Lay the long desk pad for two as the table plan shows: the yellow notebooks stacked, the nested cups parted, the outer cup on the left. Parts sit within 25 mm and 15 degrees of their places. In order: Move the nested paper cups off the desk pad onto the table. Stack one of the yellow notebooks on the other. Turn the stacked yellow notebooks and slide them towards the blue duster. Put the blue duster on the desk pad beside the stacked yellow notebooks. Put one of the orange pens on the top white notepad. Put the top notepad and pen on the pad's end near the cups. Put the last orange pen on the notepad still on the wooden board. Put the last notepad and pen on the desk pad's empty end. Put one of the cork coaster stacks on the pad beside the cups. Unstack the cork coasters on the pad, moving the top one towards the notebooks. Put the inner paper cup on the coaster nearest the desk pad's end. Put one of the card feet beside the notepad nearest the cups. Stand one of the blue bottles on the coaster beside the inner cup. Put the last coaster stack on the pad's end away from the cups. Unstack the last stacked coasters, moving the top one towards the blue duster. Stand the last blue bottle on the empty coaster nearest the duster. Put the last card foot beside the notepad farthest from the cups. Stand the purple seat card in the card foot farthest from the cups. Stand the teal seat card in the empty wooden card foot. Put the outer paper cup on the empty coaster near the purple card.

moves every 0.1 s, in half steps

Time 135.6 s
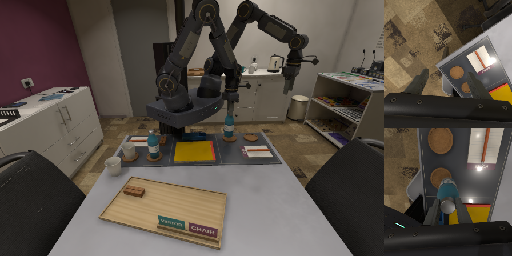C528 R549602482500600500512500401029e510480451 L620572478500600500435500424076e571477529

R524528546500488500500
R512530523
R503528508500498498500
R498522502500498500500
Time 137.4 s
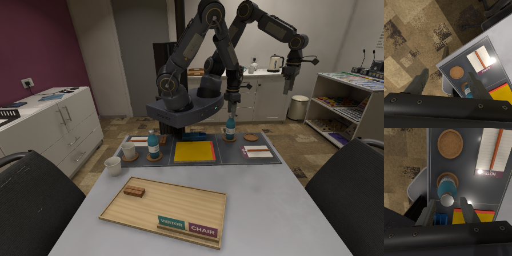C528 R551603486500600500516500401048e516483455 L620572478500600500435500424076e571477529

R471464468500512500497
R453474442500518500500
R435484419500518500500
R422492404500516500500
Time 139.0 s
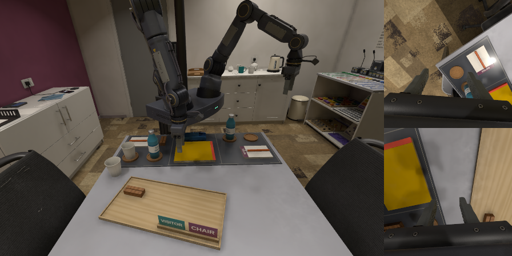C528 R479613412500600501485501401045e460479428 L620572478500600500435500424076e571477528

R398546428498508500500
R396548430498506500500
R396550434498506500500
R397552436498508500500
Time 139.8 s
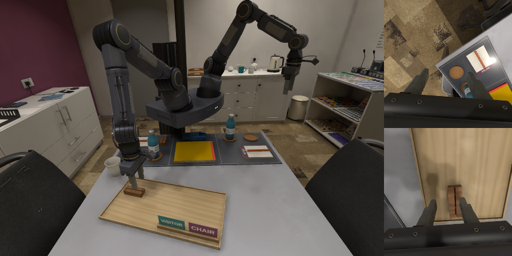C528 R437634386501600500475500403045e433501414 L620571478500600500435500424076e571477528

R460518479
R485506491
hold
hold
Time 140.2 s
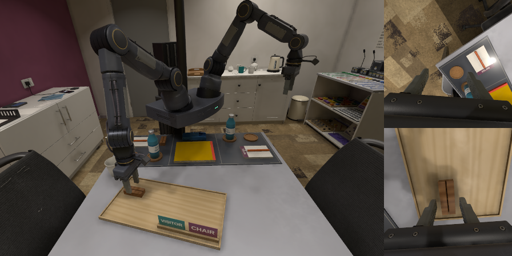C528 R434636384500600500473500404045e430505413 L620572478500600500435500424076e571477528

hold
R500512502
R500526502
R500528502
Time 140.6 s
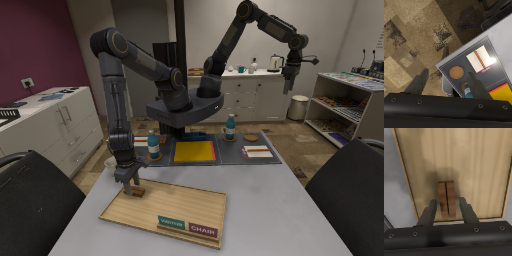C528 R434640384500600500474500404045e430507411 L620572478500600500435500424076e571477528

R500524502
R500512502
hold
hold
hold
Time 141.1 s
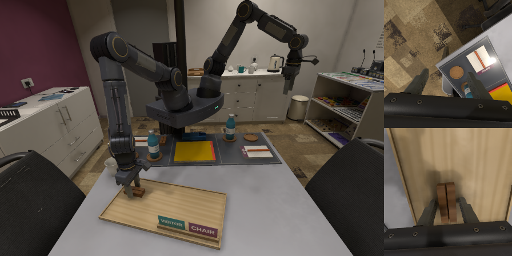C528 R434642384500600500474500404045e431510410 L620572478500600500435500424076e571477528

R500498502500500498469
hold
hold
hold
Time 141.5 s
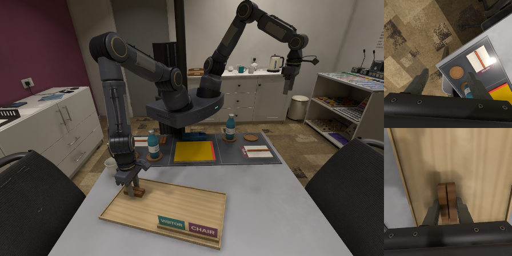C528 R434642384501600500474500404031e430510410 L620572478500600500435500424076e571477528

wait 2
R500496502
R500486502
R500476504
R507470507500498500500
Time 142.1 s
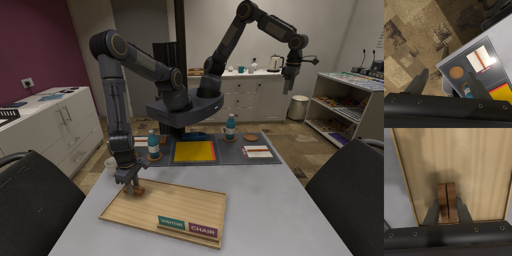C528 R434640384501600500474500404031e430508411 L620572478500600500435500424076e571477528

R517468511500494500500
R542466521500484500500
R565468533498476500500
R588470547498468500500
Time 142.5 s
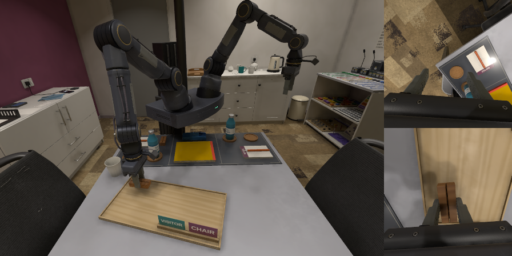C528 R442633388500600499484500401031e436501413 L620571478500600500435500424076e571477528

R603474554500460500500
R609478556502458500500e580472496
R611482557502456500500e590476495
R609484558500456500500e600480498
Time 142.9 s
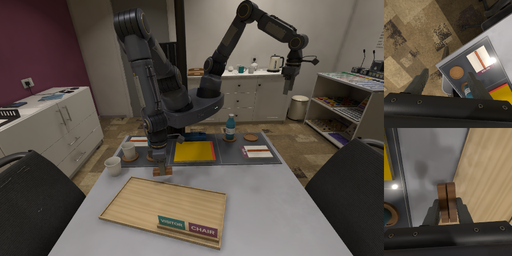C528 R465629399500600500515500401031e453494413 L620572478500600500435500424076e571477528

R613486559500452500500e611482503
R611490557500452500500e613488511
R611492559500452500500e616492519
R609494562500452500500e610496525
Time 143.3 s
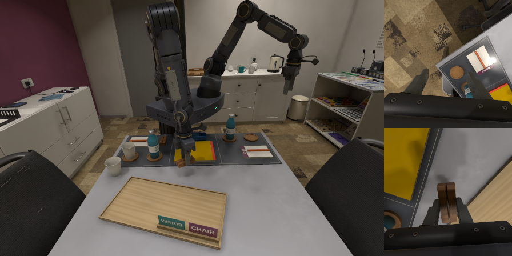C528 R490627412500600500549500413031e478490415 L620572478500600500435500424076e571477529

R609498562500450500500e605500530
R609502564500448498500e593506533
R607504564500448498500
R604508566500448500500
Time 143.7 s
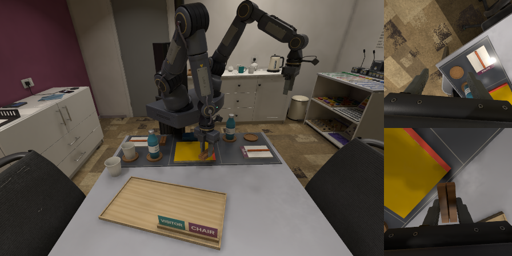C528 R514627425500600500578500438031e499491422 L620572478500600500435500424076e571477529

R602514568500446500500
R598524572500444498500
R592530575500442498500
R578536568500450500500
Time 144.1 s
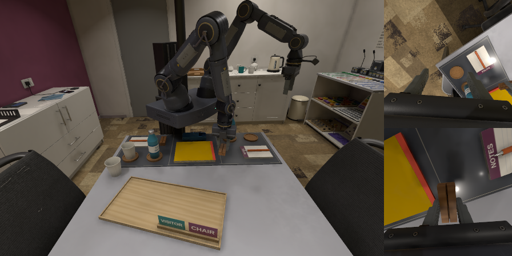C528 R535632440500600500597500476031e517498429 L620572478500600500435500424076e571477529

R561538557500458500500
R537536541500472498500
R518530523500484498500
R505526508
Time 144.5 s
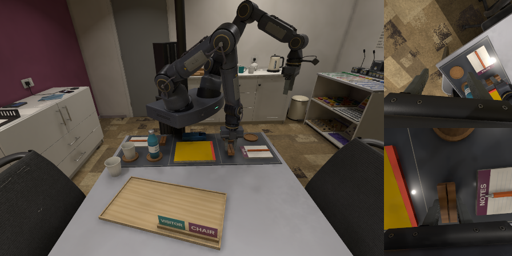C528 R545640449500600499600500498031e528506435 L620572478500600500435500424076e571477529

R500524502500498500515
R498514500
hold
hold
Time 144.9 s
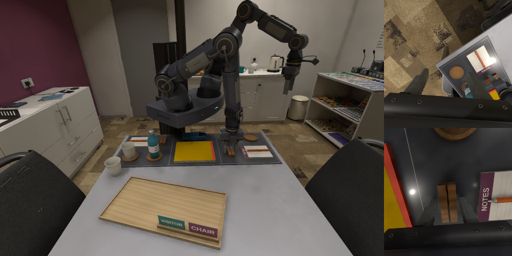C528 R545643450500600500600500499046e530509436 L620572478500600500435500424076e571477529

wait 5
R496500500
hold
hold
hold
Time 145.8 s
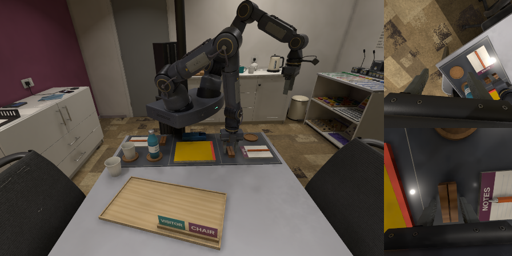C528 R544644450500600499600500499046e531509436 L620572478500600500435500424076e571477529

R498482500
R500464498500504500500
R499460492500516500500
R499464484500528500478
